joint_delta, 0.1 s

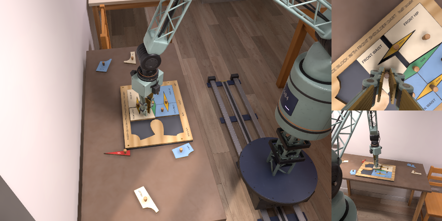R joints 2 52 104 -12 21 58, 822 -59 56, 6 -7 -100, -76 -65 0, 12. Torso joints 226. Camera 879 925 1123, -10 -67 -74, -99 15 0

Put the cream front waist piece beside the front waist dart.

R501501498500500498495
